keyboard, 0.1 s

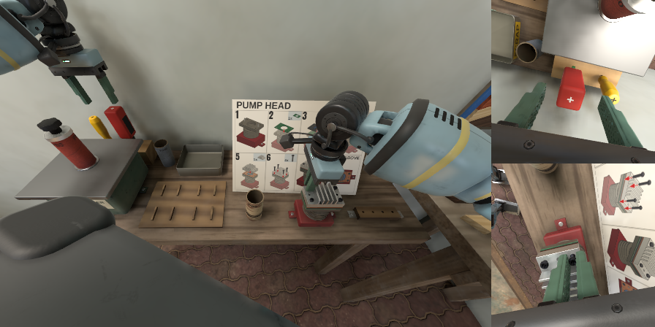R 171 380 278, -1 100 1, 1 -1 100, 10. L -422 245 483, 0 100 1, -100 0 -2, 68. Base. Head 24 47. Camera 1296, 0 73 68, 100 0 0

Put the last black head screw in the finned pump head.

R> f2 x10
